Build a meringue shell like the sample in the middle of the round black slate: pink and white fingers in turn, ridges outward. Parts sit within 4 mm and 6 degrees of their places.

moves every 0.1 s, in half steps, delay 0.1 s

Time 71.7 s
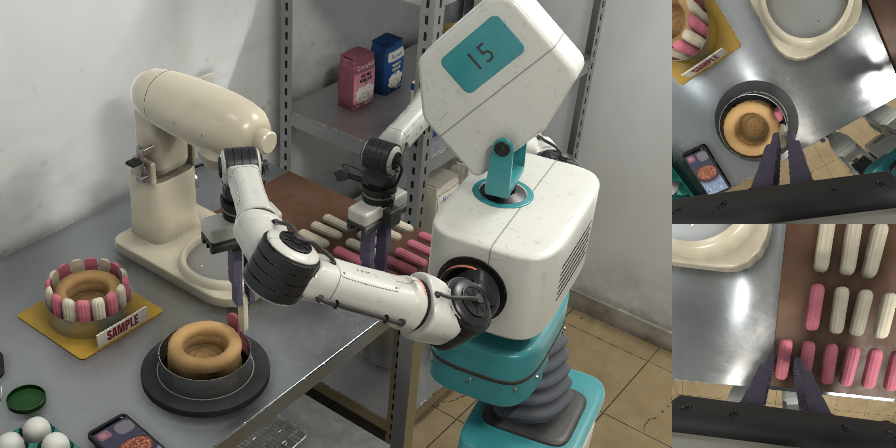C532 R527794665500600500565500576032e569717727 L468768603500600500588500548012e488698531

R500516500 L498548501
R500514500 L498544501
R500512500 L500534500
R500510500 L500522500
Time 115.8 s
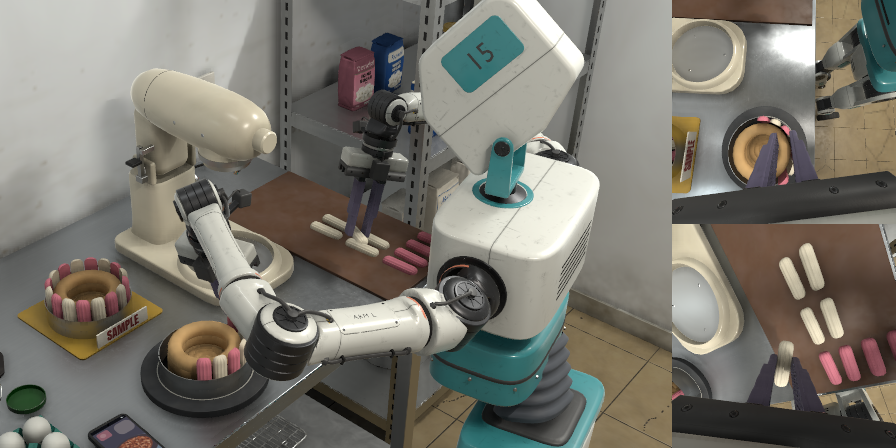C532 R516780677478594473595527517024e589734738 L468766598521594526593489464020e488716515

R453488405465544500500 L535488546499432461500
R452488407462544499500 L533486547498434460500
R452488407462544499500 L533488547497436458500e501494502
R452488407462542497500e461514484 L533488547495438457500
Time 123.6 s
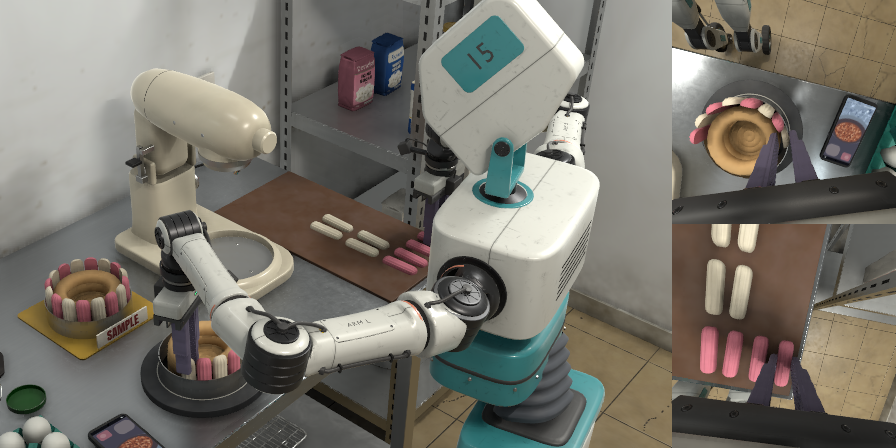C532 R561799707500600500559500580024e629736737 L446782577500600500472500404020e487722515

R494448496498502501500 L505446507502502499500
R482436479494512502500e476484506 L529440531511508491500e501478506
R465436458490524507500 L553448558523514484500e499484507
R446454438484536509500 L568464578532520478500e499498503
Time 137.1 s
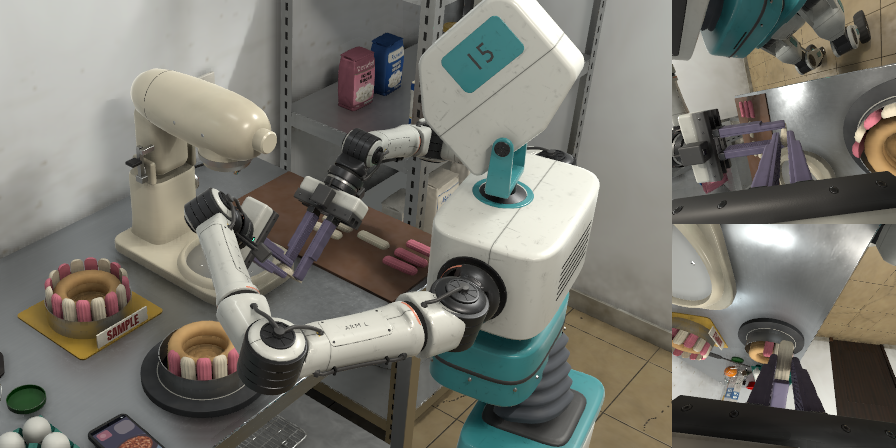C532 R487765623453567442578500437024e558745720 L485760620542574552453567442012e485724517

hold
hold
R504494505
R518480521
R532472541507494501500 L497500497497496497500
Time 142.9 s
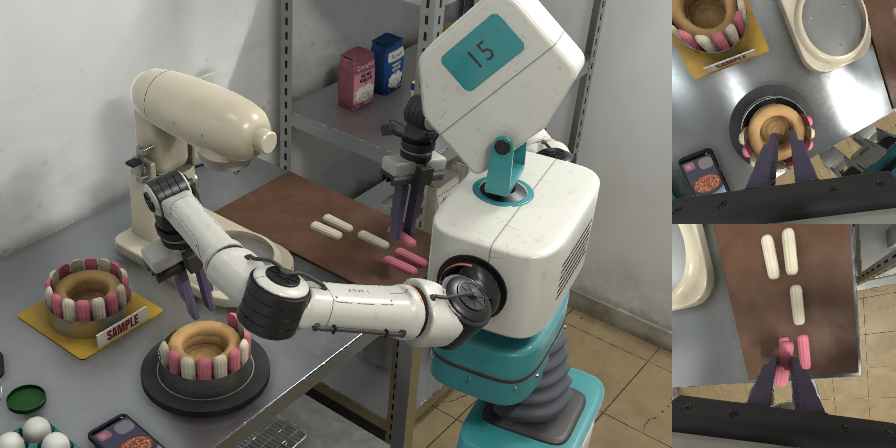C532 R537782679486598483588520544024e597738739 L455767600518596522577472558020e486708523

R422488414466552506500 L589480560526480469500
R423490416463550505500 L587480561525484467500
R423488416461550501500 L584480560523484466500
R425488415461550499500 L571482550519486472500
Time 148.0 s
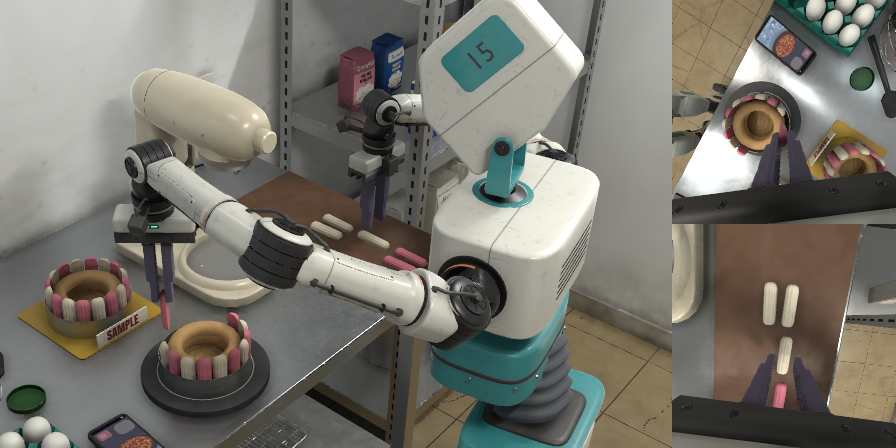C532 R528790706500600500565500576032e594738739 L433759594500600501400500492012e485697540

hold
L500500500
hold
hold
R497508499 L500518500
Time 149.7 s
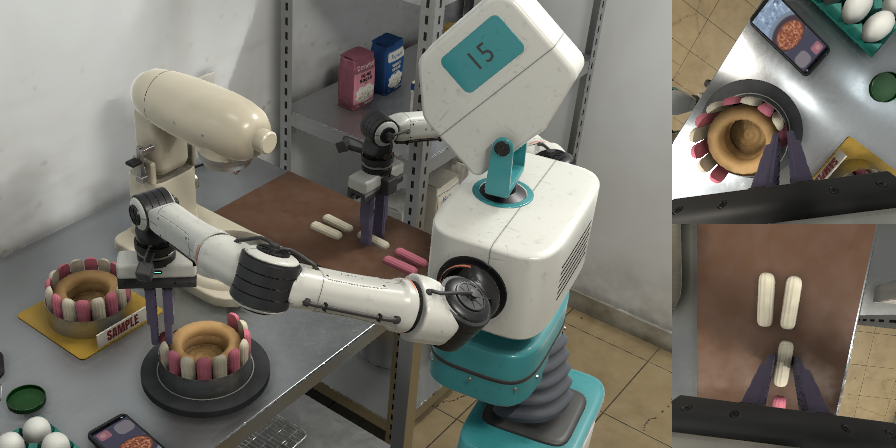C532 R528799706500600500565500576032e595742738 L433782593499600500401499489012e482706536

hold
R499500498500500500492 L500500500499500498508
hold
hold
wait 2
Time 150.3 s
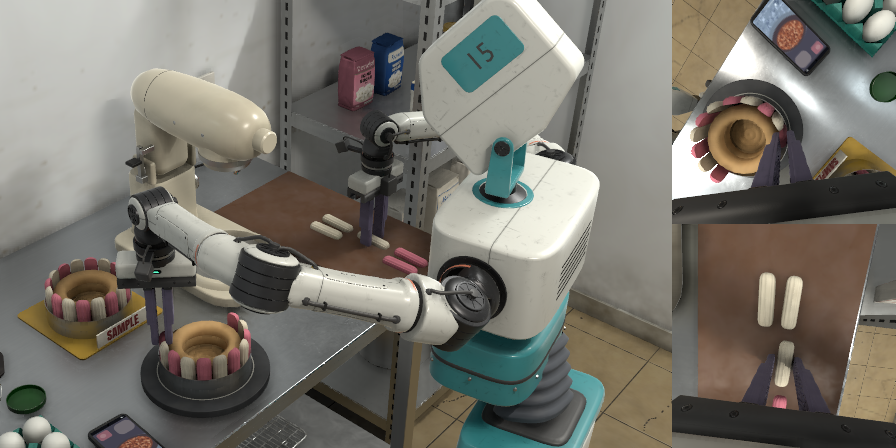C532 R528799705500600500565500576024e595742738 L433782593500600500401500489020e482706537

hold
R500488500 L500486500
R500468500 L500462500
R495448493498504501500 L511446506506516498500
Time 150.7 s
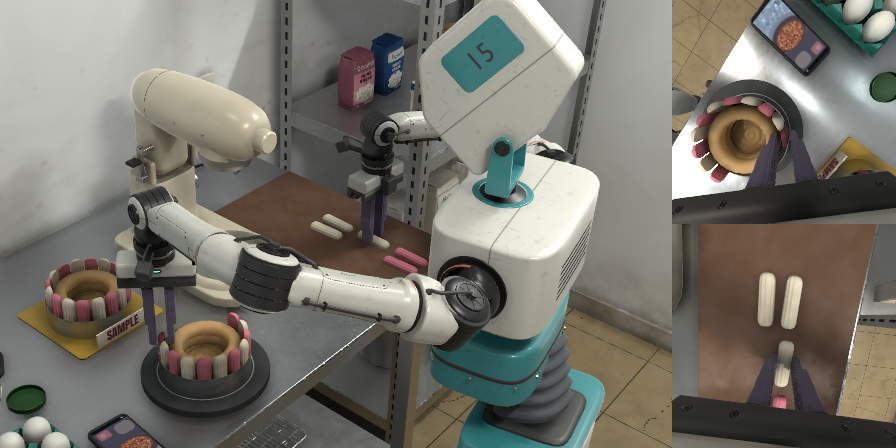C532 R528797705500600500565500576024e594740738 L433779593500600500401500489020e482705537

R489436479494512502500 L530446515512540493500
R479440457490524507500 L544460522516558491500
R470460435482538510500 L553476527520568491500
R464476420477546512500e478496494 L556488530524572494500
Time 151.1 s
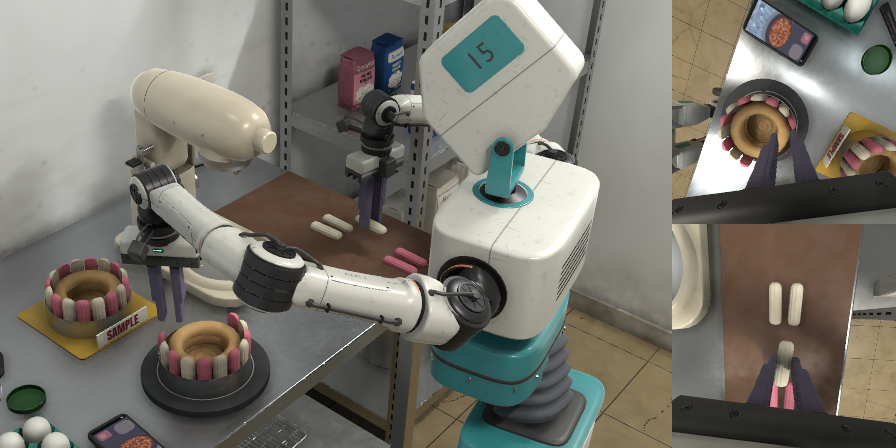C532 R524784698495600494575507566024e590737738 L440769597506599508403504523020e484705533

R459486413474548511500e478500494 L556492530526572495500
R458488411471548508500 L556490528527572497500
R458490411468548507500 L556490528529570501500
R460490411467548505500 L556490530531570502500e505516476
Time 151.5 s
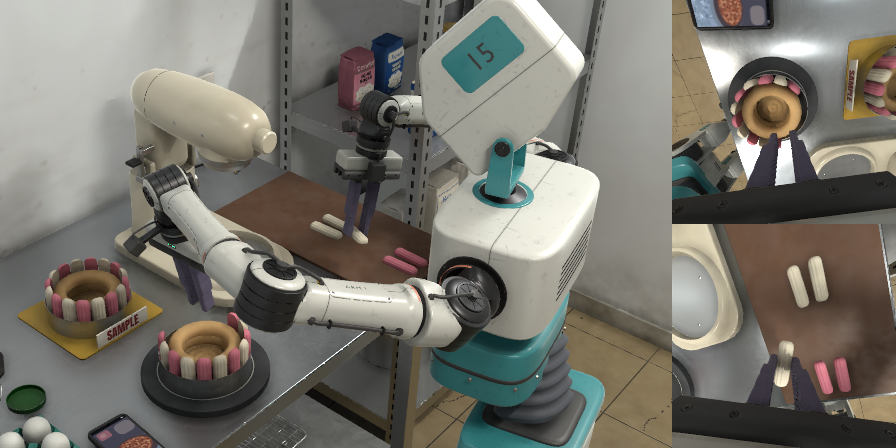C532 R516781682485597480591522536024e585738736 L451767603516597520425498567020e484708528

R460488411467548503500 L556488528535570505500
R458486411466548501500 L556488528535568507500
R458488411463546500500 L556488528536566508500
R459488413462544499500 L555488531540564511500
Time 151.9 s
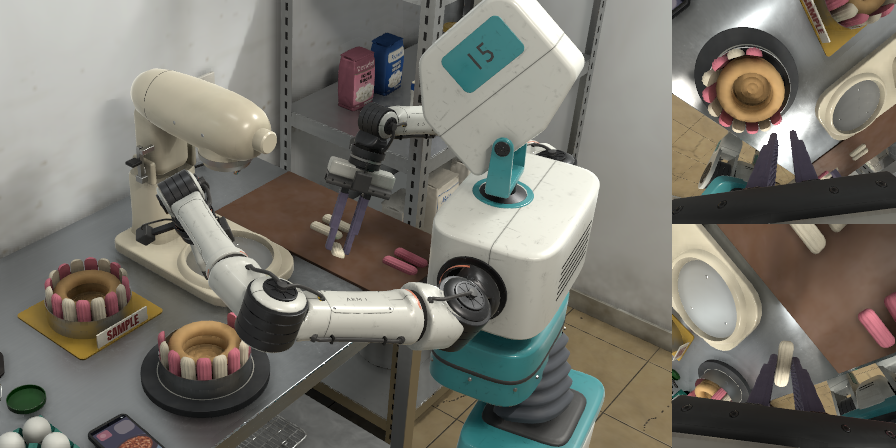C532 R507779662472590465596528495024e578741734 L464765609526591533470476592020e485712523

R459486413459542496500 L554486529543562514500
R459486413458540494500 L555486527544562516500
R459486415458540494500 L555488527543560519500
R463482422463534494500 L548488525539550516500e503516488
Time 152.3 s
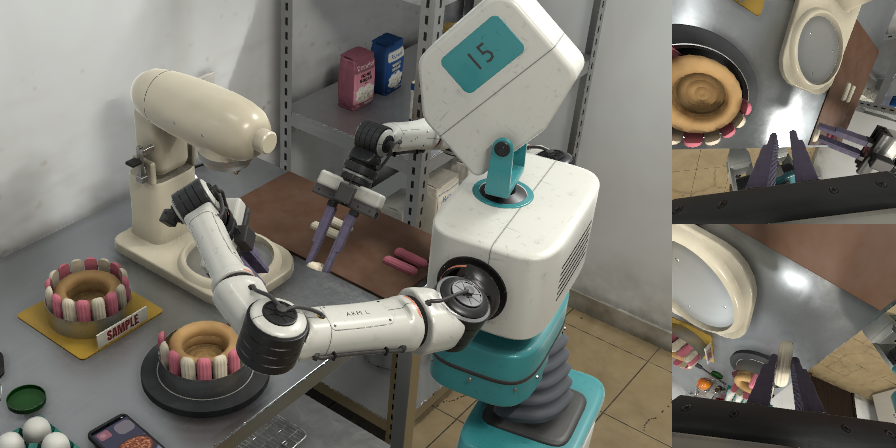C532 R496775640460576449587515453024e569748728 L478761616537581546524444579020e486720518

R467476433472524495500 L536490519531536513500
R470472450481514497500 L522496510519522509500
R475472463490508498500 L508498503508510503500
R481472476
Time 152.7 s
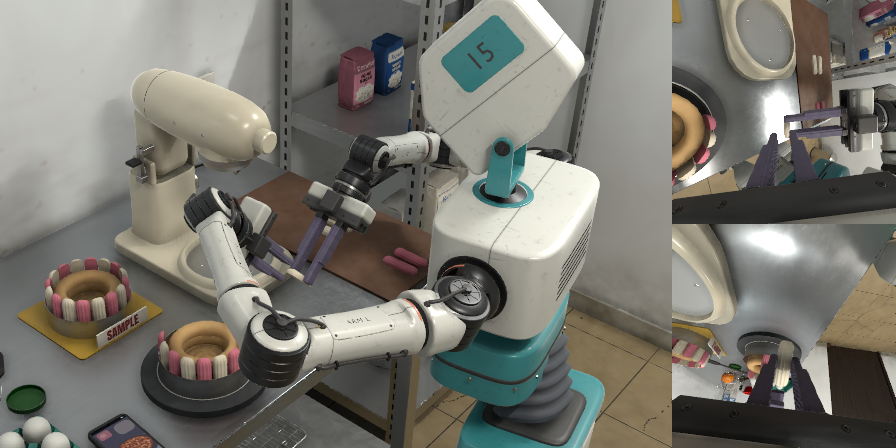C532 R489770626454568442579501438024e561750722 L485760620542575552547433558020e486721517

R485474480
R490480487498500501500
hold
hold
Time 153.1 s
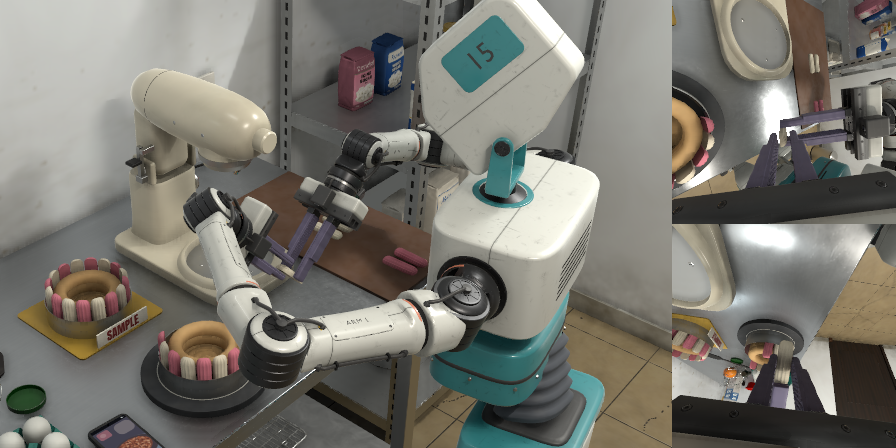C532 R486765623454567442578500437024e557747719 L485760620542574552547433558020e486721517

R500500500
hold
L500500500500500500491
hold
hold
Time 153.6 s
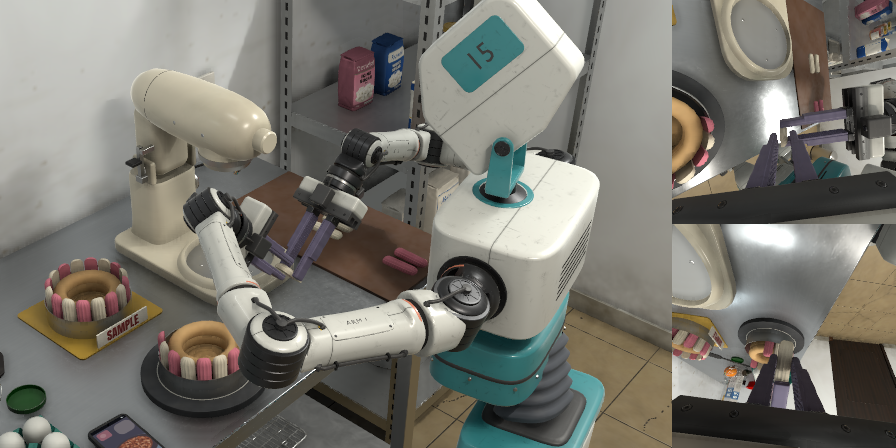C532 R486765623453567442578500437024e557748719 L485760620542574552547433558020e486721517

hold
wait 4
R500500500500500500504
hold
hold
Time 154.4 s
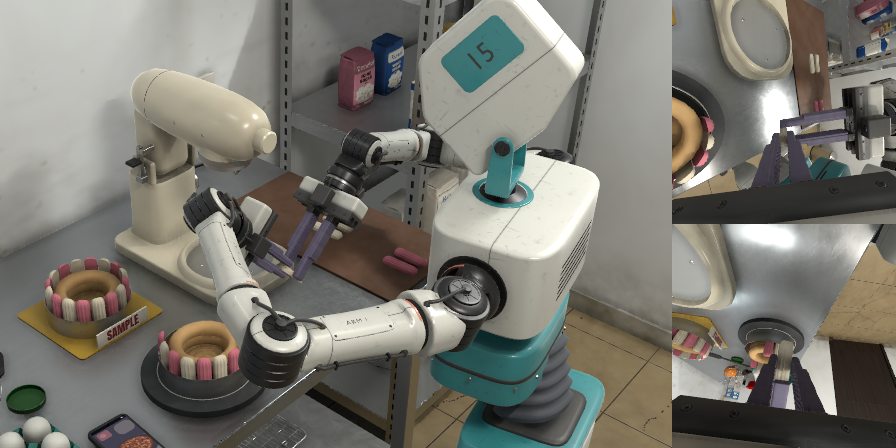C532 R486765623453567442578500437024e557748719 L485760620542574552547433558012e486721517

hold
R508492508
R518478523503500501500
R533476542512490503500 L492500497493492499500
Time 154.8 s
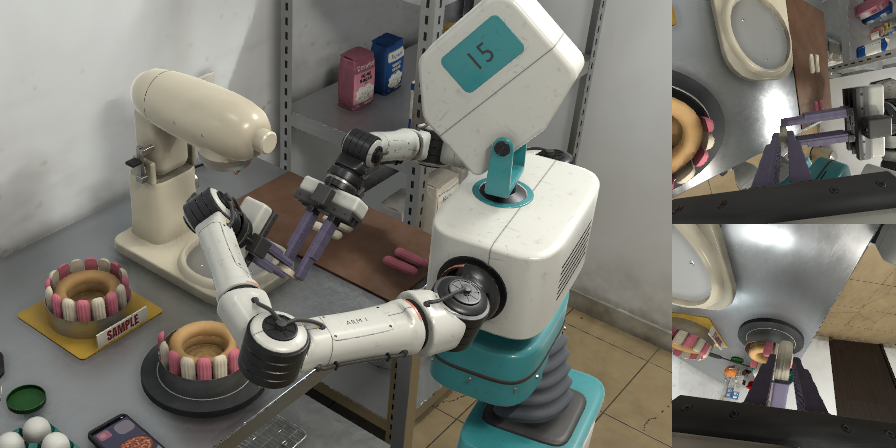C532 R487764623454567442578500437028e558747720 L484760620542574552547433558012e486721517

R553492558529476507500 L476500490482478493500
R563510571541464511500 L459502485469464487500
R566524574548454510500 L444502480459452485500
R570530577551448507500 L437502479455444487500
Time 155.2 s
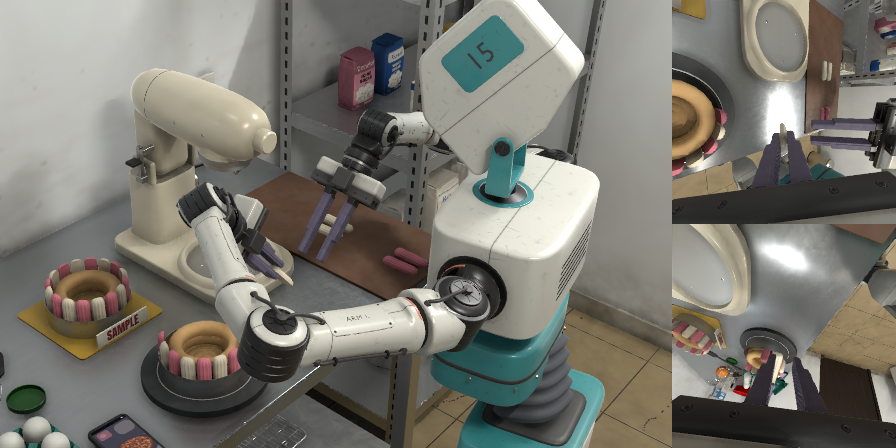C532 R498762635458575449586516452028e565742727 L479760618538579548533440573012e485719519

R572532576550444505500 L436502477456438488500
R572530576547442504500 L435500475457436490500e496460532
R570530579546440500500 L435500475460436493500e497460534
R570530579544438496500 L435500475462434497500e498464536
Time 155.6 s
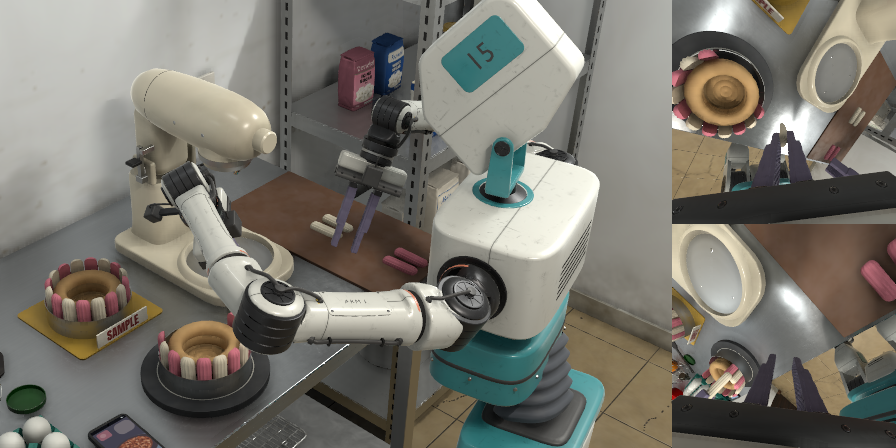C532 R515769654473591467595530506028e576736733 L463760612526591533482471594012e484709527

R572528578540436492500 L435502475462432499500
R572528578537436489500 L435500475466430501500
R570528579536436487500e531488513 L435498475469430504500
R564538568531442487500e537480515 L435498475470430506500
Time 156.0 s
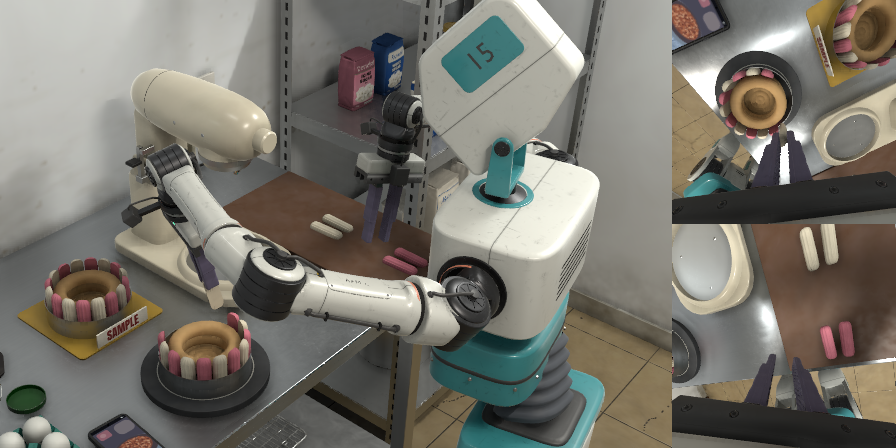C532 R529775669487598484584519551028e581736735 L451760607515597519441493580012e483705534

R552554556523454488500e534496509 L435498475472430510500
R534560540515468489500e525512507 L444498480479438511500
R517554519 L459498485485454511500
R506536504504496498500 L474498489490472507500
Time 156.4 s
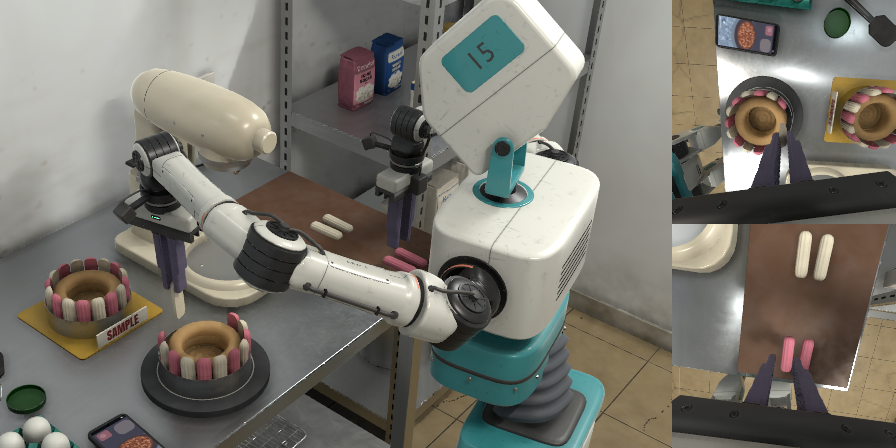C532 R541787682500600499560501580028e590736738 L436759602502600503407501537012e483699544

L489500494495488504500
R500502500500500500500
L500500500
hold
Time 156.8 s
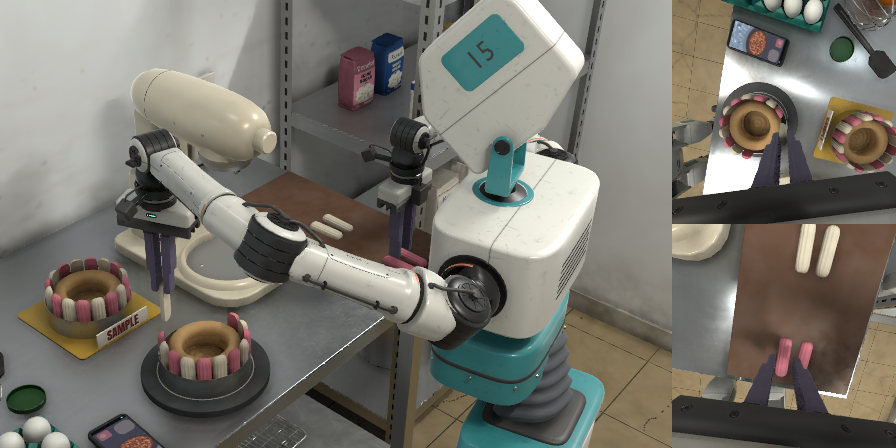C532 R541790682500600500559500580028e590737738 L433759601500600500404500528012e483698545

R498504501 L501510502
R497512499 L500526500
R499518498 L500542500
R499520498 L500550500
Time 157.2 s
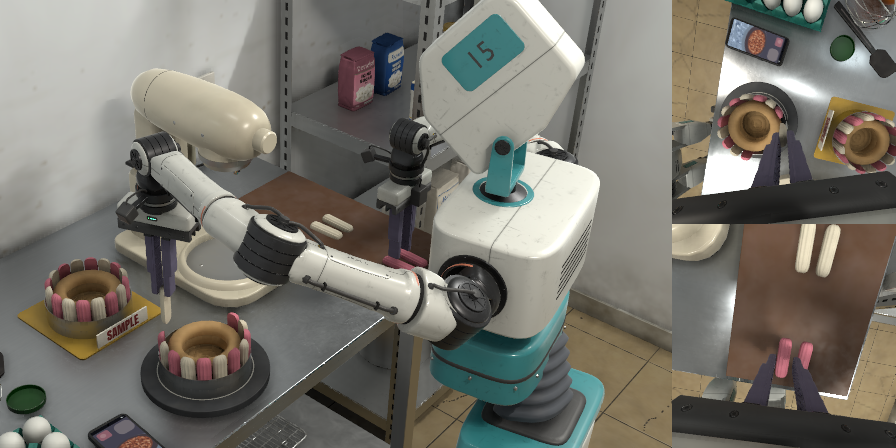C532 R541792682500600500560500580028e590738738 L433763601499600500404499528012e482700544

R500520500 L500552500
R502518499 L501552497
R500516500 L501550497
R500514500 L500542500502500499500
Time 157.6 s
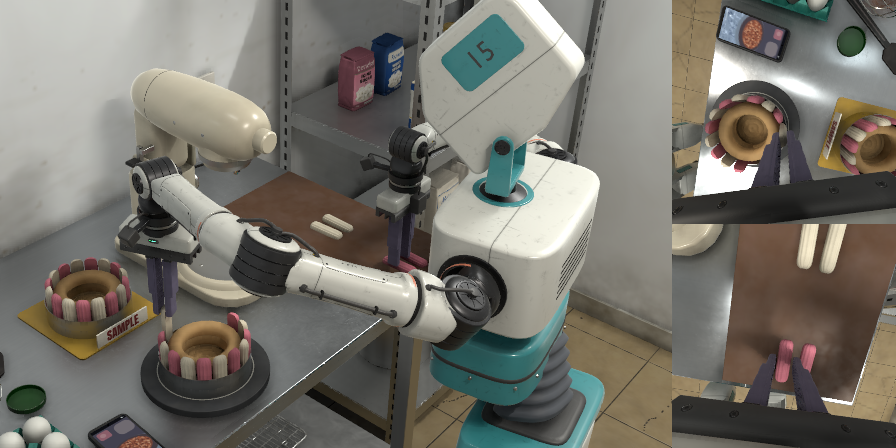C532 R541796682500600500560500580028e590740738 L434773601500600500404500529012e481704543

R500512500 L502534499
R500510500 L502522499
R500506500 L500512500
hold
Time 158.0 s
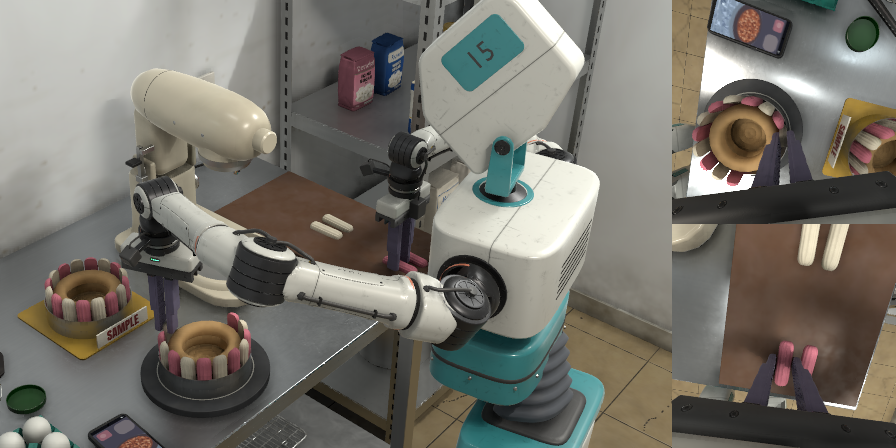C532 R541799682500600500560500580028e591741738 L434781600500600500404500528012e480707542

hold
L500500500
hold
R500500500500500500495 L500500500500500500508
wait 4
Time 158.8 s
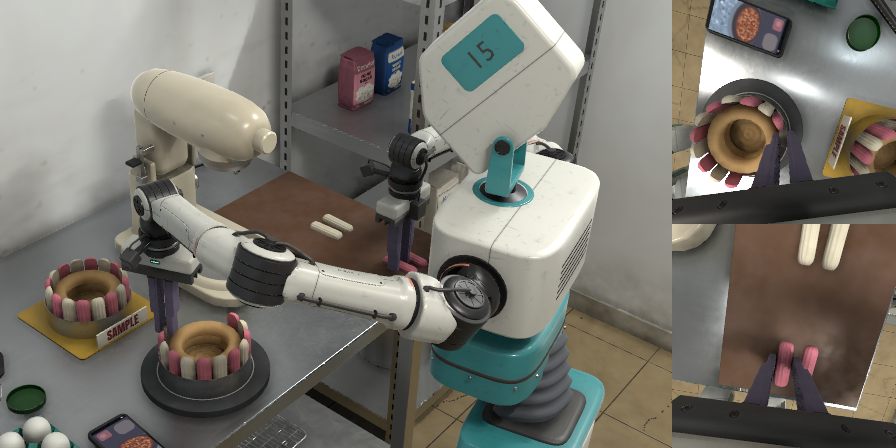C532 R541799682500600500560500580024e591741738 L434782600500600501404500528012e480707542

hold
R500488500 L500486500
R500468500 L500462500
R492448492496504502500 L511446506503514497500
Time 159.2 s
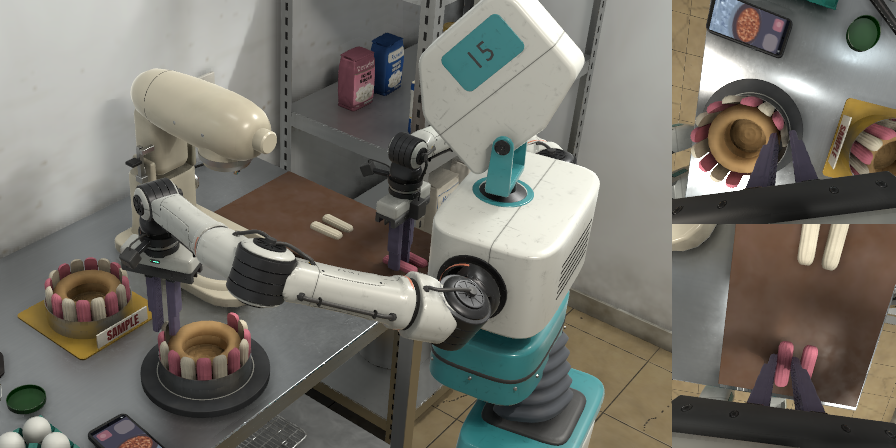C532 R541797682500600500560500580024e590740738 L434779600500600500404500528020e481706542

R483436481493514503500 L531446513510536493500
R468442466488530507500 L549458518518554490500
R451458447481546510500 L559476521523564488500
R440474436472556512500 L562486524527568491500e506512467
